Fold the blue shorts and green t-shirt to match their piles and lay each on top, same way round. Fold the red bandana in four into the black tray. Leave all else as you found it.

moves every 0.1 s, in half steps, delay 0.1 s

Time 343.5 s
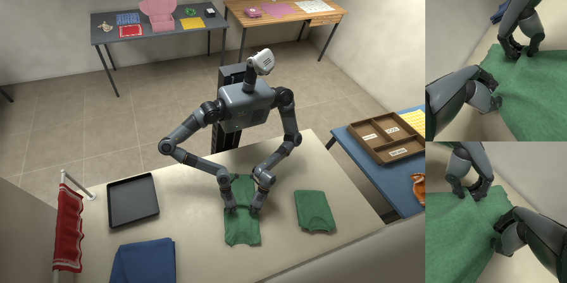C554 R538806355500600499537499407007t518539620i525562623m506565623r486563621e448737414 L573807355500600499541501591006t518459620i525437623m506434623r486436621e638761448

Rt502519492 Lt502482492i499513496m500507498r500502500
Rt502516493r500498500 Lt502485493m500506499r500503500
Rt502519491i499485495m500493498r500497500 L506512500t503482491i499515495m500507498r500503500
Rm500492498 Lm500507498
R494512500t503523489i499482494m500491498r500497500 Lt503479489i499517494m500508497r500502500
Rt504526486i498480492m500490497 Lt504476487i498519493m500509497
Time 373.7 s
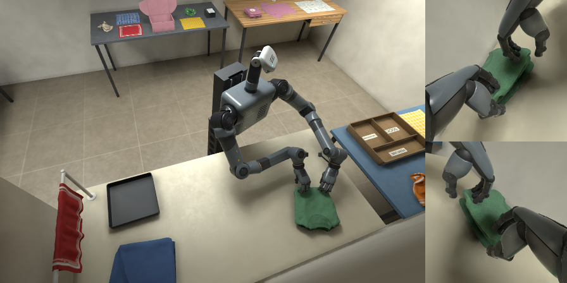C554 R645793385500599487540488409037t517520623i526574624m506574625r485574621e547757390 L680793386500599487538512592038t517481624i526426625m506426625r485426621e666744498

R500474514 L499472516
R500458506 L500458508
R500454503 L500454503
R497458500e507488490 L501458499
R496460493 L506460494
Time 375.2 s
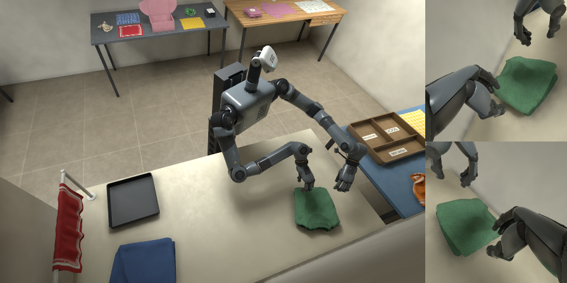C554 R637767372500599487540488409037t517520623i526574624m506574625r485574621e542751381 L689767374500599486538512591038t517481624i526426625m506426625r485426621e671733484

R497496497
L500498500
hold
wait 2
B500500496
B500500484
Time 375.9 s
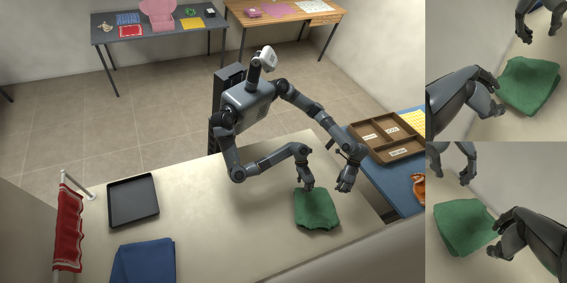C554 R637767372500599487540488409037t517520623i526574624m506574625r485574621e542750381 L689767373500599486538513591038t517481624i526426625m506426625r485426621e671733484

B500500467
R497500497500502500500 L496500496 B500500451
R494500494 B500500440
B500500434
R497500500 L499498499 B500500432
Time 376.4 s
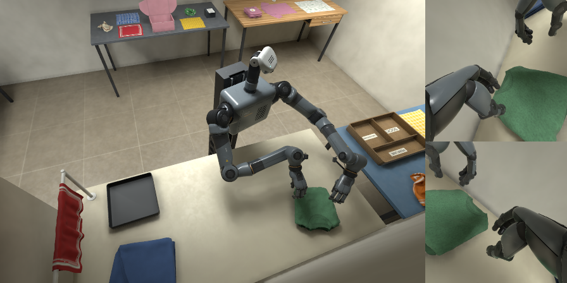C554 R618767359498599487524488404037t517520623i526574624m506574625r485574621e524750384 L669767352498599486553513584038t517481624i526426625m506426625r485426621e669733461

B500500435
B500500443
B500500455
L501500501 B500500469
R504500501 L504500504 B500500485
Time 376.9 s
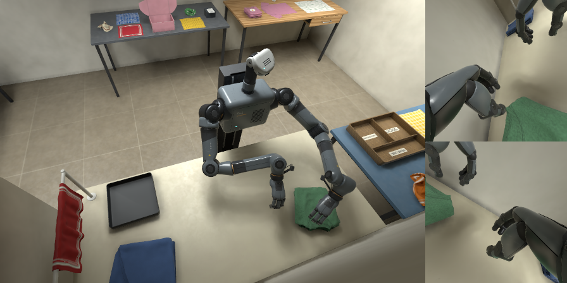C554 R589767348495599488503488401037t517520623i526574624m506574625r485574621e505751391 L638767330495599487569512571038t517481624i526426625m506426625r485426621e663733438

R506500503 L506500506
hold
hold
hold
hold
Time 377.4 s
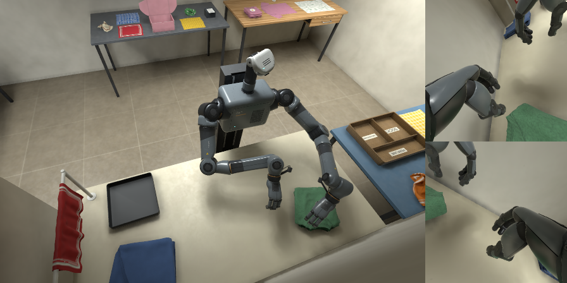C554 R588767348495599488502488401037t517520623i526574624m506574625r485574621e505751392 L637767329495599487570513570038t517481624i526426625m506426625r485426621e663733438

hold
hold
R504500501500498500500t500499500i500501500m500501500r500501500 L509500503500494500500i500499500m500499500
R508500500501498499500t500494500i501506500m500506500r499506500 L516500504501486501500t500506500i501494500m500494500r499494500
R511500500503496497500 L525500506503478500500
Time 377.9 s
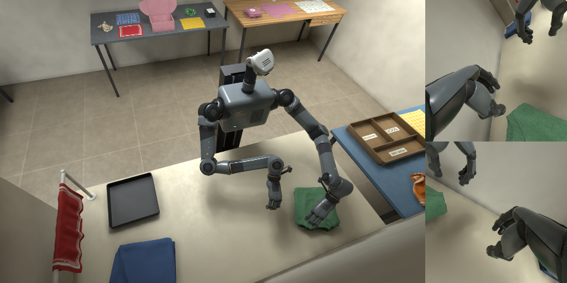C554 R589767347495599488503488401038t517519623i526574624m506575625r485575621e505750391 L638767329495599487568512572039t517481624i526426625m506426625r485425621e664733439

R514500500504494499500 L533500507504474501500
R517502500503494500500 L538500507504472501500
R518504498501494499500 L541500507503472500500
R520504497503494497500 L542500508504474499500
R520502497503494497500 L544498510506472500500
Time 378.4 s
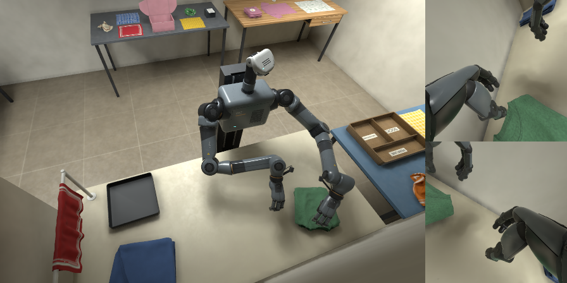C554 R593768347497599490508491401049t517514623i527579624m506580625r484580621e508750391 L648767331498599490548510587050t516486624i527420625m506420625r484420621e667733445

R520502497503494497500 L544500510504472501500
R520504497504494499500 L547500510503472500500
R521504496504494499500 L551500508503472500500
R523506497503496497500t500498500i500502500m500502500r500502500 L552500510503474500500t500502500i500498500m500498500r500499500
R523506497501496499500 L552502510503480500500r500498500
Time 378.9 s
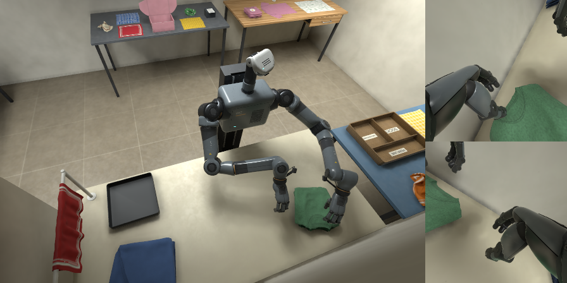C554 R599769346499600494513494401049t517514623i527579624m506580625r484580621e511749391 L662767334499600493522507597050t516486624i527420625m506420625r484420621e669733449

R524504496501496499500t500498500i500502500 L554502511503486500500
R524504496 L557504511501492499500
R524508496 L559506511
R527508493 L561510512
R530506493e523486494 L564512512
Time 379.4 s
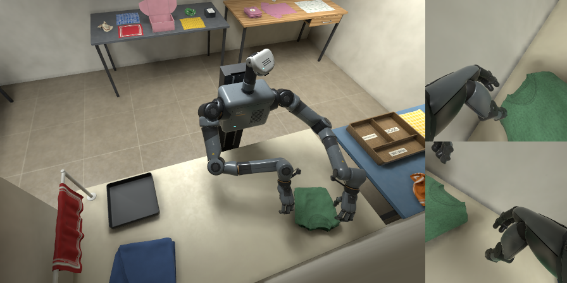C554 R606771345500600495515495401053t517512623i527581624m506582625r484582621e517748391 L678768337500600494513505599053t516488624i527419625m506418625r484418621e671731451

R530508493e518478487 L567516512
R530510493e518474484 L569516512
R528510491e523480491 L571518514
R528510491e527486498 L571516514
R524508493 L557512511
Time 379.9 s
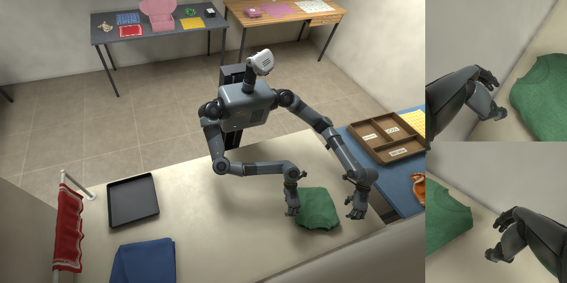C554 R615773343500600495515495401053t517512623i527581624m506582625r484582621e523742388 L697773341500600495514505599053t516488624i527419625m506418625r484418621e671729450

R518504496 L538510507
R507502499 L517504503
L504500501
hold
L500500500
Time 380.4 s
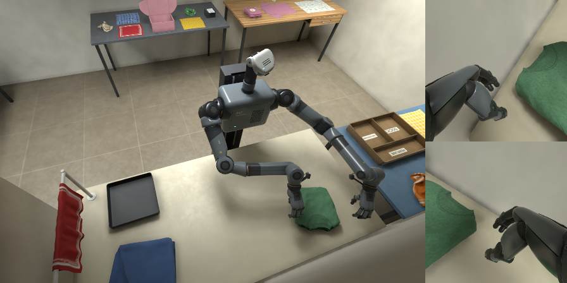C554 R618774342500600495515495401053t517512623i527581624m506582625r484582621e525741389 L704774342500600494514506599053t516488624i527419625m506418625r484418621e671728449

hold
hold
R500508500e501508499 L497508500e503506500
R500522500e501522499 L497522500e503520500
R500538500e501536501 L500536500e500536500
R500548500e500542503 L503548500e499542499
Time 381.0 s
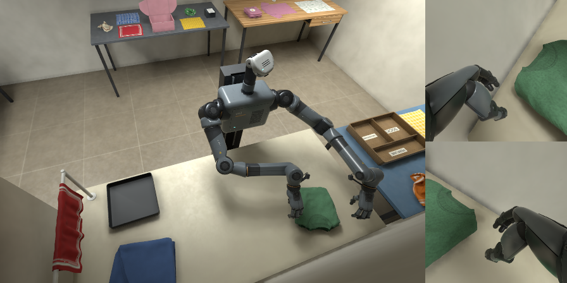C554 R618778342500600495515495401053t517512623i527581624m506582625r484582621e525746389 L704778342500600494514505599053t516488624i527419625m506418625r484418621e671733448

R500548500e500542503 L501550501e499542499
R500540500e500538500 L500540500e499538499
R500534500e501536499 L499534501e501536499
R500536500e500538500 L497538500e500538500
R500536500e500538500 L500536500e500538500
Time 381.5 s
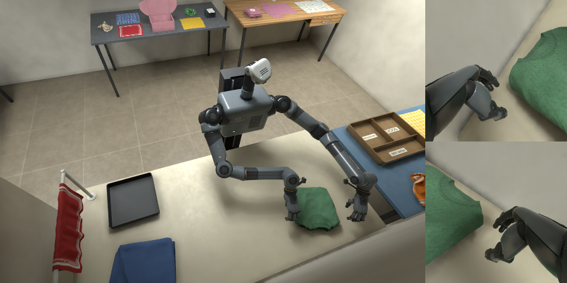C554 R618790342500600495515495401053t517512623i527581624m506582625r484582621e526757389 L704790342500600494514505599053t516488624i527419625m506418625r484418621e671744448

R500536500e500538500 L500536500e501536499
R499536499e500538500 L500536500e500536500
R499530501e500534497 L500528500e501536499
R499514501e501524496 L500514500e503524500
R500502500
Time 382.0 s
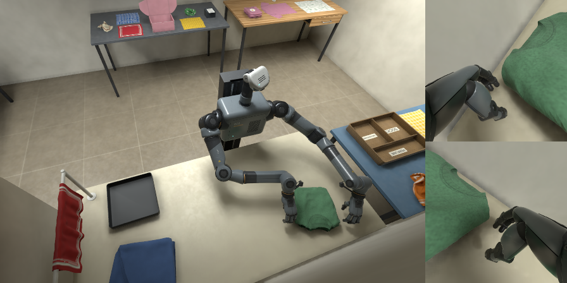C554 R618799342500600495515495401053t517512623i527581624m506582625r484582621e525766388 L704799342500600495513505599053t516488624i527419625m506418625r484418621e671753448

L499498501
hold
hold
R504502501 L497502500
R509504503500502500500 L493504501501498501500
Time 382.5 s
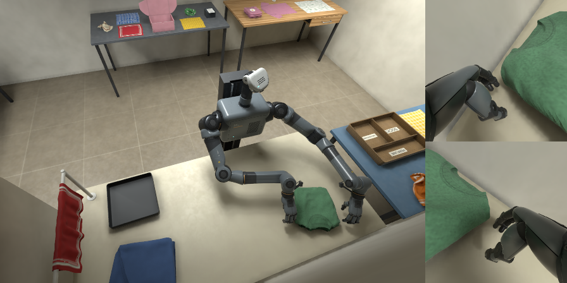C554 R618799342500600495515495401053t517512623i527581624m506582625r484582621e526766389 L704799342500600494513506599053t516488624i527419625m506418625r484418621e671753449

R511504503 L490504504
R514502503500502500500 L489502506
R517502503 L486500503501498499500
R517502503501502501500 L486502503
R517500503503502500500 L486502503501498501500
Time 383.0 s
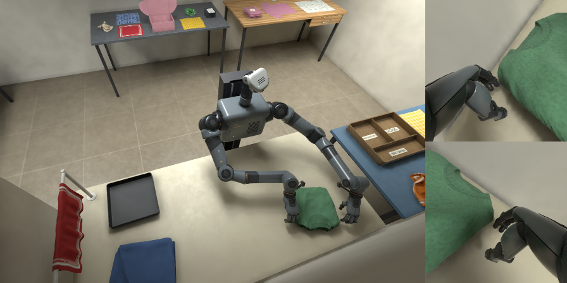C554 R622800343500600495513495401053t517512623i527581624m506582625r484582621e531765390 L701800343500600496512504599053t516488624i527419625m506418625r484418621e672754451

R517500503501502499500 L484502502501498501500
R516500501500504500500 L484500502
R516500501 L483500503500498500500
R516500501 L484500502
R516498501 L483498500
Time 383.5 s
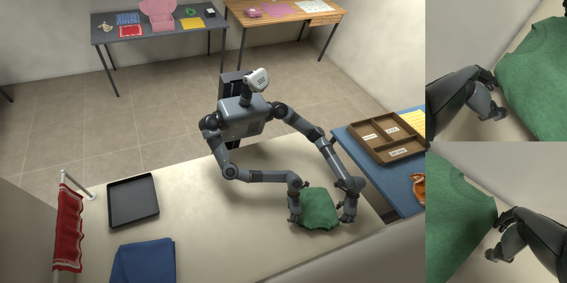C554 R627800343499600497511497401053t517512623i527581624m506582625r484582621e536763391 L697800344500600496510504599053t516488624i527419625m506418625r484418621e672755454

R516496501 L483496500
R517496500 L483496500
R517496500 L483496500
R518496501 L480496500501500501500i500499500
R523494503i500502501e516482498 L476498499
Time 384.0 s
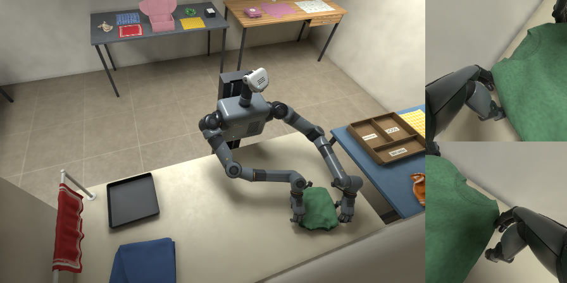C554 R630800343499600496510497401052t517512623i527579624m506582625r484582621e540761393 L693799344501600496509504600053t516488624i527420625m506418625r484418621e673756455

R527492507i500504501e516478496 L470498499i500497500
R530490507i501506501e517480500 L465496496i501494500
R534490508i501507500e518480501 L462498496i501492501
R534492508i501508500e514480500 L465506496i501490501
R518500501e506486497 L486510500
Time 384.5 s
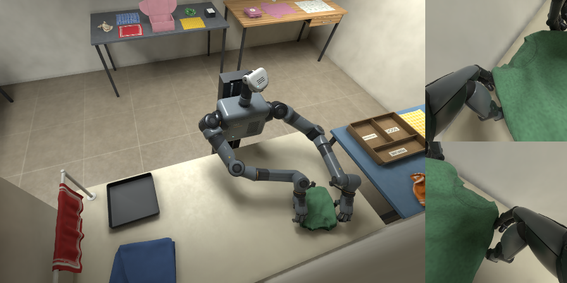C554 R634798343499600496509496400053t517512623i527582625m506582625r484582621e544755392 L688796344501600496508504600053t515489624i527419625m506418625r484418621e673756456

Ri500503500e501494499 Lt503500500i500495500
Lt504499500
Ri500500499 Lt505499500i500498500
Ri500499500 Lt505499500
Ri500498500 Lt505499500i500499500
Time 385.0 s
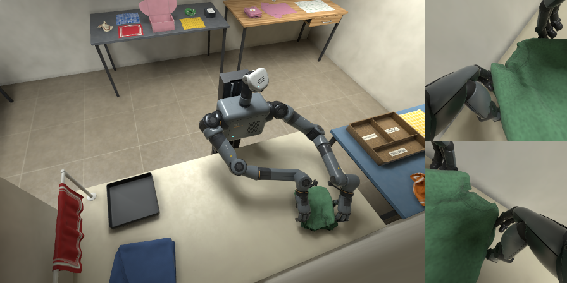C554 R636797344500600496510496401055t517512623i527586624m506582625r484582621e545754392 L688796344500600496509504599055t514489623i527416625m506418625r484418621e673756456

Ri500497500 L496510499t505499500
Ri500497500 Lt503499500i500499500
Ri500497500 Li500501500
Ri500496500
hold
Ri500496500 Lt500500501
Ri500496501 Li500501500
Ri500495501 Lt499500500
Lt499500500i500501500
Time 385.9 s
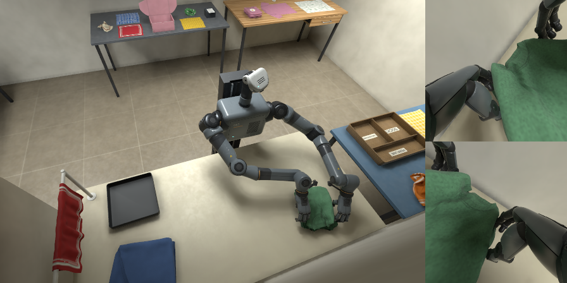C554 R636797343500600496511496401054t517512623i527583625m506582625r484582621e544754392 L687797344500600496509504599054t518488624i527417625m506418625r484418621e673756456

Lt499500500
Lt499500500
R500502500i500496499 L499506499t498500500i500501500
R500496500503500500500e496492493 L499500499
R499488499e491486489 L499494499i500501501
R494480497501498499500e490484485 L501486499503502500500
R489476500i500502500e483488483 L507478499
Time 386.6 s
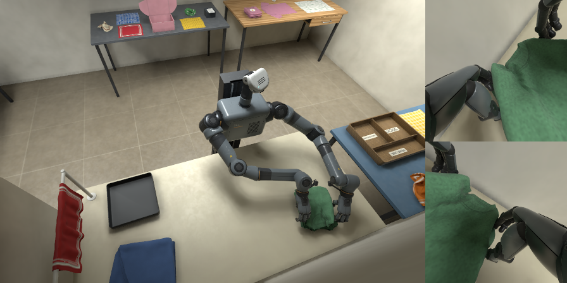C554 R636794343500600497511497401052t517512623i526579624m506582625r484582621e543752389 L687795343500600497510503599054t516489624i527418625m506418625r484418621e673755455

R480478500i500503500e480494483 L516478498
R475480500501500501500 L523480500i500500499
R475482500 L525480500
R477482500 L524480501
R482478502 L520476503
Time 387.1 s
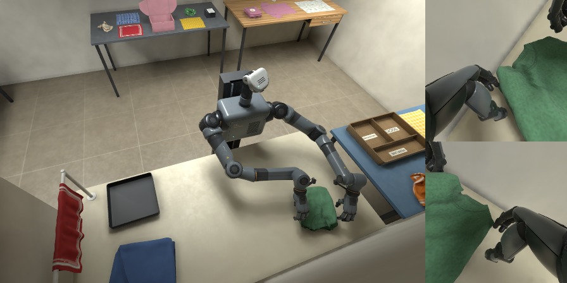C554 R630789343500600497512497401053t517512623i527581624m506582625r484582621e537752385 L693789343499600498510502599054t516489624i527419625m506418625r484418621e674752453

R484476502500498500500 L516474504499502499500
R487476501 L513476504
R487474501 L511474503
R489472503499498501500 L510472501499502501500
R490472501 L510472501
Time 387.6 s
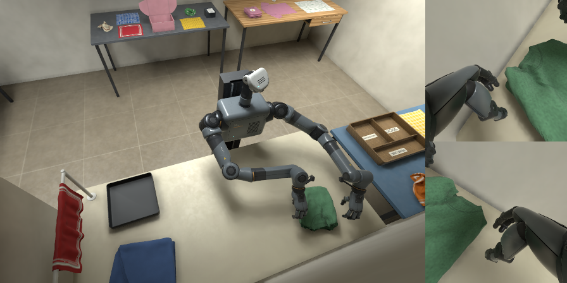C554 R626782344500600497513496401053t517512623i527581624m506582625r484582621e533751383 L696782344499600497512503599054t516489624i527418624m506418625r484418621e675749453

R490472501500498500500e490486490 L510472504
R493470504500498500500e489476486 L509470503499502499500
R494468503e491470486 L506468503
R496470501500498500500e494476489 L504468501
R496476501 L503476500
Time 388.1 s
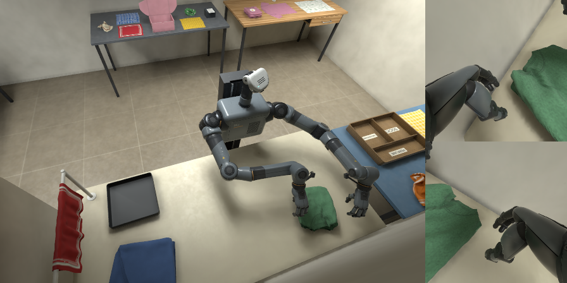C554 R624773344501600496515496401053t517512623i527581624m506582625r484582621e531745380 L698774345500600496513504599054t516489624i527418624m506418625r484418621e676745452

R497484503 L500486500
L500492500
R500498500
hold
hold
R513500496500498500500t500497500i500503500m500503500r500503500 L490500496500502500500t500503500i500497500m500497500r500497500
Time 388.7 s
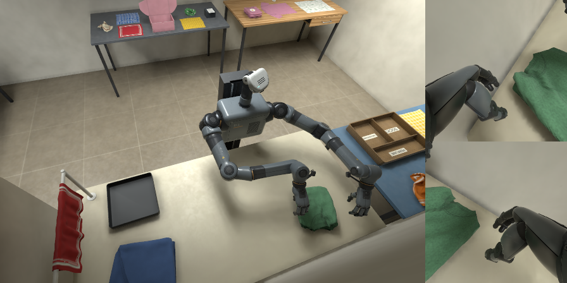C554 R624771344501600496515496401053t517512623i527581624m506582625r484582621e531744380 L699772345500600496513504599054t516489624i527418624m506418625r484418621e676745452

R524502490500496500500 L480500489
R534504486500492500500t500497500 L472504483m500497500
R542506483500490500500 L467506482503502500500
R542508483501490501500 L466508483
R538510484503490500500 L470510485
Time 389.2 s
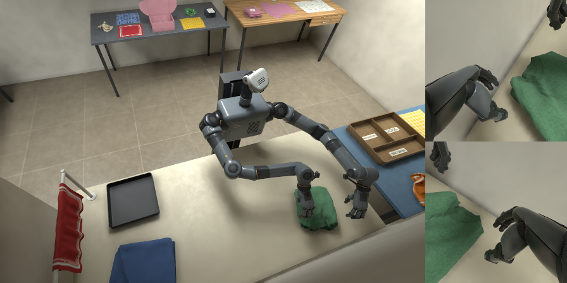C554 R633772341500600497521497402059t517509623i527584624m506585625r484585621e539741383 L692773341500600497515503599059t516491624i527416624m506415625r484415621e674746449

R535514487501490499500 L472514486503502500500
R530516490500490500500 L476514487
R523516489500490500500 L482516490
R518518493501490499500 L484516493500502500500
R511520497501492499500 L490518496
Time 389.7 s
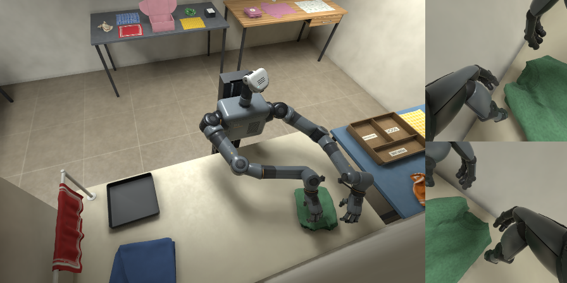C554 R641777338499600499531499405059t517509623i527584624m506585625r484585621e546740386 L686777338500600499516501599059t516491624i527416624m506415625r484415621e672748447

R506522497501492499500 L494520497503502500500
R501526499 L497524500
R500530500 L497530500
R500534500 L500536500
R500536500 L501536501
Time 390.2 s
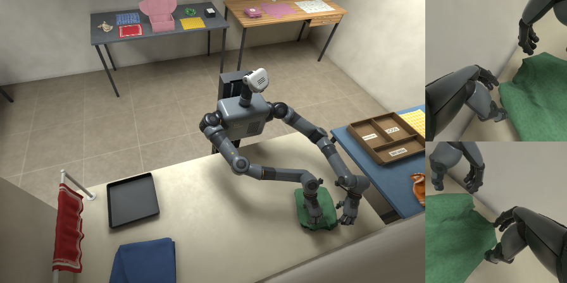C554 R642784337500600500535500406059t517509623i527584624m506585625r484585621e546743388 L684784337500600500517500599059t516491624i527416624m506415625r484415621e671750446

R500530500e499506501 L501530501
R500522500 L500522500
hold
R499502501 L497502500
hold
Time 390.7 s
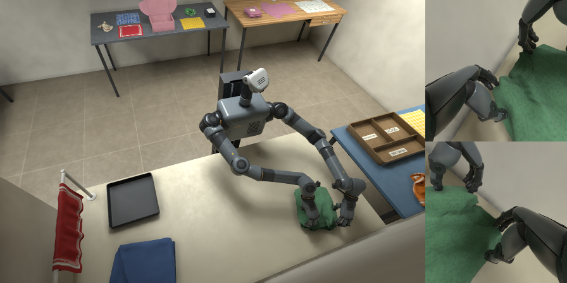C554 R642790337500600500535500406059t517509623i527584624m506585625r484585621e546744388 L685790337500600500517500599059t516491624i527416624m506415625r484415621e671752446

hold
R500500500 L500500500
R500502500 L500502500
R500504500 L500504500
hold
R500504500 L500504500
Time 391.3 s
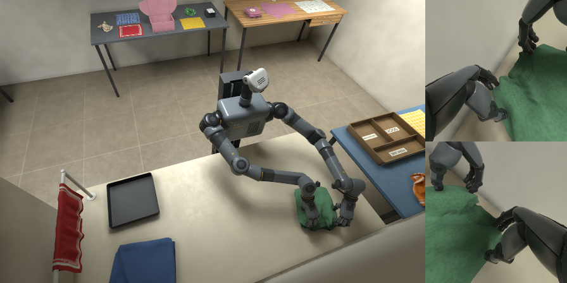C554 R642791337500600500535500406059t517509623i527584624m506585625r484585621e546744388 L685791337500600500517500599059t516491624i527416624m506415625r484415621e671753446

hold
R499504501 L499504501
hold
R500504500 L500502500
L500504500
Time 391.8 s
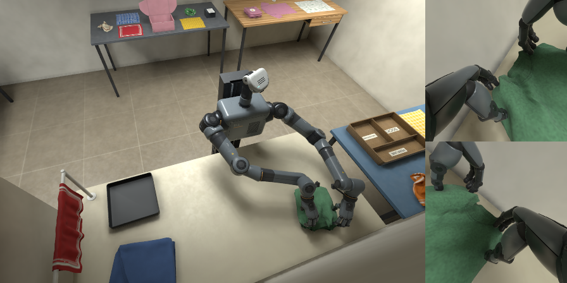C554 R642792337500600500535500406059t517509623i527584624m506585625r484585621e546745388 L685791337500600500517500599059t516491624i527416624m506415625r484415621e670753447

R500504500 L500504500
L500504500
R500504500 Lt501500500
R500504500 L500504500
hold
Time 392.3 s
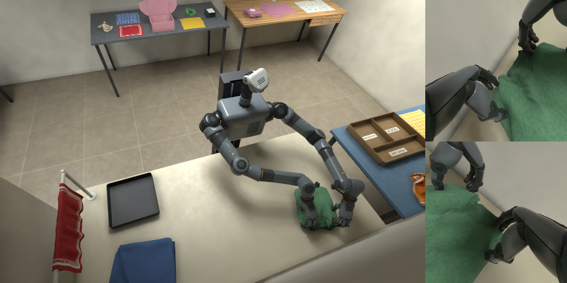C554 R642793337500600500535500406059t517509623i527584624m506585625r484585621e546745389 L685793337500600500517500599059t517491624i527416624m506415625r484415621e670753446

R500502500 L500504500
R500504500 L500504500
R497504500 L499504501
R497504500 L499504501
R500504500 L500504500
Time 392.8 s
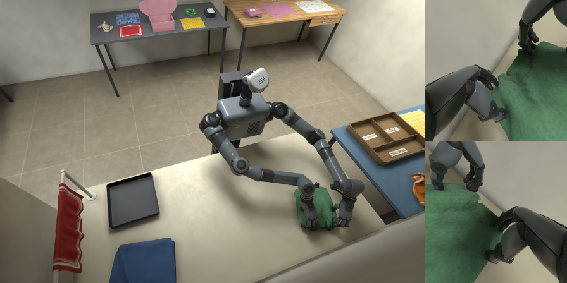C554 R642794337500600500535499406059t517509623i527584624m506585625r484585621e546746388 L684794337500600500517500599059t517491624i527416624m506415625r484415621e670754447

hold
R500502500
Ri500501500 Lt500501499i500499500
Ri500501501
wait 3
Lt500500501
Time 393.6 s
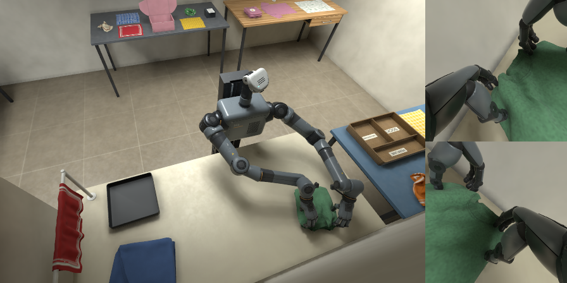C554 R642794337500600499535499406060t517509623i527585625m506585625r484585621e546746389 L685794337500600500517500599061t517492623i527415625m506415625r484415621e670754447

Li500500501
Ri500500499
R500494500 L500494500
R500484500 L500484500t499500500
R501472501 L500474500i500498500
R501464501t500502500i500498500m500499500r500499500 L500466500t500496500i500500499m500501500r500504500
R499462501500502500500t500504500r501494500 L501462501t501485499i500506499m500504499
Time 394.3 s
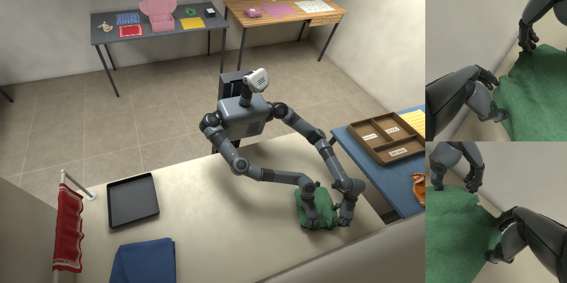C554 R642789337500600500535500406059t517509623i527585624m506585625r484585621e546744388 L685789337500600500517500599060t516491624i527414625m506415625r484416621e671752446

R496464504499506501500t500501500i500499500r500498500 L503464503497500500500t502472496i499514499m500508499
R493464507499508501500t500504500i500497500m500499500r500496500 L506466506t500501500i500501500m500501500r500501500
R490466510497508500500t501510500i499493500m500497500r500501500 L510468510497500500500i500498500m500499501r500499500
R487468513497508500500t500501500i500499500m500499500 L513466513
R483470514497508500500t500498500m500499500 L514468517497500500500
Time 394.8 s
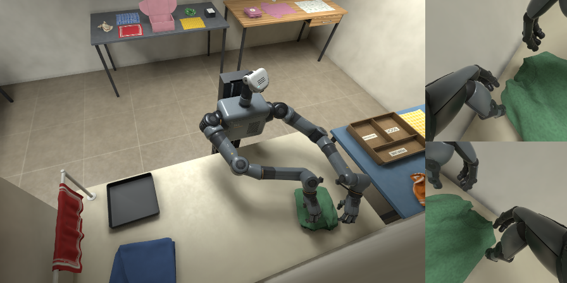C554 R640779339500600498528498404047t517517624i526579624m506582625r484581621e544742386 L687779339500600498517502598052t517486624i527419625m506418625r484418621e673749448

R479470519497508500500 L518470518t500502500
R475472520497508500500e479494485 L521472521
R473474524499508501500 L524474524497500500500
R470474524499508501500 L527474527
R475478523500508500500 L523478525
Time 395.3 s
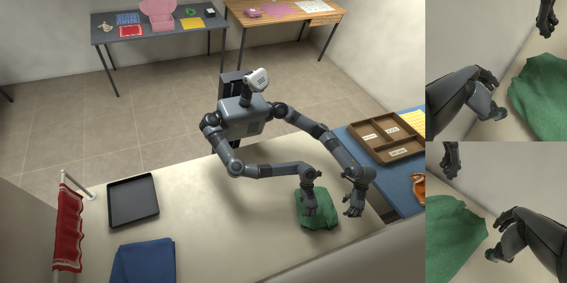C554 R633771345500600495521495402054t517512624i527582624m506582625r484582621e538741382 L693771345500600495517505598054t517488624i527418625m506418625r484418621e676746454

R480486517500506500500e484492490 L516484518
R487494507 L510494510500500500500
hold
hold
L500498500
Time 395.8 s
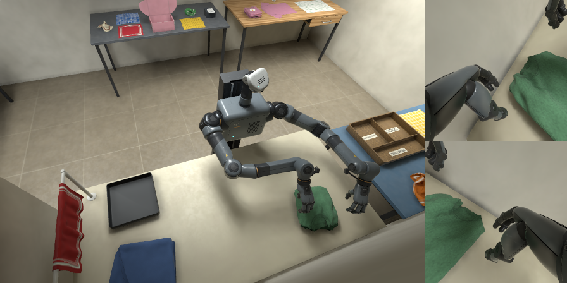C554 R630769347500600495518495402054t517512624i527582624m506582625r484582621e536740381 L695769348500600495517505598054t517488624i527418625m506418625r484418621e677745456

hold
hold
R479494504500502500500t500504500i500496500m500496500r500496500e479490487 L484494504t500496500i500504500m500504500r500504500
R456490507500506500500t500505500i500495500m500495500r500495500e460484478 L465490510500502500500t500495500i500503500m500502500r500505500
R435484509503508500500t500501500i500499500m500499500e446494478 L448484516500504500500t501483498i499509499m500505499
R421478512503510500500t500509499i500496500m500498499r500498500e438504481 L436478519503506500500t500498500i500502500m500503500
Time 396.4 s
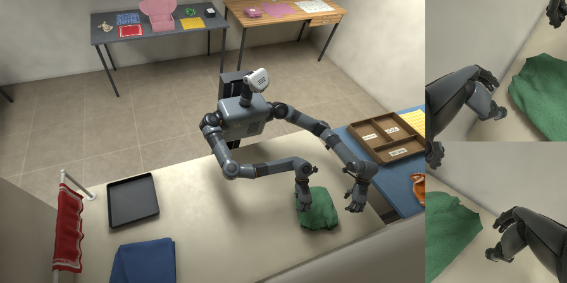C554 R624768348500600495515495401047t517515624i526578624m506579625r485578621e528739377 L690768349500600495518505598048t517485624i526421625m506420625r485421621e678746459

R417478513503510500500t500501500i500499500m500498500 L431478519503506500500t501490498i499507499m500505499
R415480512503510500500t500506500i500496500m500497500 L431480519501506501500t500506501i500498501m500501501
R415480512504510501500t500498500i500500501m500499500e432494486 L434480519501506501500
R415480512503510503500t500498500e424460483 L434478519503506500500
R412478512501512501500i500501500e418438486 L432478520503506500500m500499500
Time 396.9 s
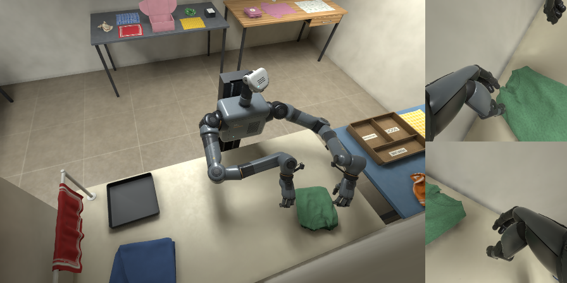C554 R601762352500600497506497400041t517519623i526576625m506577624r485577621e508737373 L672762354500600496524503597042t517482624i526424625m506423625r485423621e679745463

R412478512503512500500e419432493 L432478520501506501500
R415476512504510501500e418428503 L431478519501506501500e503490503
R415478512504510501500e419422513 L432478517504506501500
R415478512504512501500e417436519 L434478519503506500500
R417480513504510501500e425460524 L434480519501506501500
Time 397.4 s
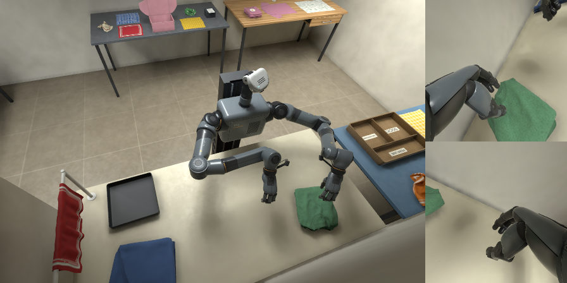C554 R578756355500600498495498400044t517517623i526577625m506577624r485577621e485719375 L653756360500600499529501596044t517483624i526423625m506423625r485423621e679743463

R436482510503508500500e442480522 L449484514501504501500
R458488506501506501500e463492514 L466490509503504500500
R479494502 L484494504
hold
hold
